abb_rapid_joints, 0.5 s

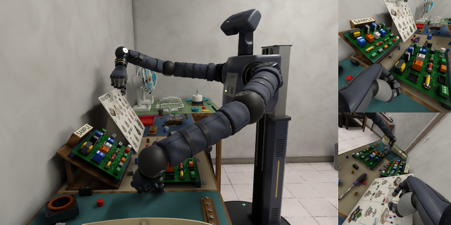R joints 95 24 -74 55 111 -82 -47, 646 -101 263, 0 0 -100, 17 98 0, 8, tips 15 31 124, 15 63 126, 7 44 74, -10 40 66, -21 39 59. L joints 73 52 -93 38 143 -86 -64, 537 415 19, -41 -33 -85, -64 77 1, 3, tips 15 -34 125, 16 -60 126, 6 -44 75, -10 -41 66, -21 -39 59. Torso joints 633. Base. Camera 593 1065 401, -15 -97 -21, -99 16 -3
T_ROB_R: MoveAbsJ [95.3,23.9,-74.4,54.9,111.2,-82.2,-46.8], vmax, fine, tool0;
T_ROB_R: g_MoveTo 7.7;
T_ROB_R: Set_thumb [15.4,30.6,124.0];
T_ROB_R: Set_index [15.2,62.8,125.6];
T_ROB_R: Set_middle [6.6,43.9,73.8];
T_ROB_R: Set_ring [-9.7,40.2,65.8];
T_ROB_R: Set_little [-21.2,39.3,59.4];
T_ROB_L: MoveAbsJ [73.5,52.0,-92.9,37.7,142.6,-85.5,-63.8], vmax, fine, tool0;
T_ROB_L: g_MoveTo 2.5;
T_ROB_L: Set_thumb [15.3,-34.5,124.7];
T_ROB_L: Set_index [15.5,-60.4,126.1];
T_ROB_L: Set_middle [6.2,-43.7,74.7];
T_ROB_L: Set_ring [-10.0,-40.6,65.5];
T_ROB_L: Set_little [-21.0,-38.8,59.2];
Set_torso [633.2];
Set_base [0.0,0.0,0.0];

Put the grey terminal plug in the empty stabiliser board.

T_ROB_R: MoveAbsJ [95.3,24.1,-74.4,55.1,111.2,-82.2,-46.7], vmax, fine, tool0;
T_ROB_R: Set_thumb [15.2,30.6,123.9];
T_ROB_R: Set_index [15.1,62.6,125.5];
T_ROB_R: Set_middle [6.5,43.7,74.4];
T_ROB_R: Set_ring [-9.8,40.2,66.3];
T_ROB_R: Set_little [-21.1,39.3,59.8];
T_ROB_L: MoveAbsJ [75.7,58.5,-92.0,48.6,141.7,-80.4,-56.3], vmax, fine, tool0;
T_ROB_L: g_MoveTo 0.0;
T_ROB_L: Set_thumb [16.2,-44.2,121.2];
T_ROB_L: Set_index [17.4,-49.9,122.6];
T_ROB_L: Set_middle [6.2,-43.7,71.7];
T_ROB_L: Set_ring [-10.0,-40.6,63.1];
T_ROB_L: Set_little [-20.5,-39.3,56.7];
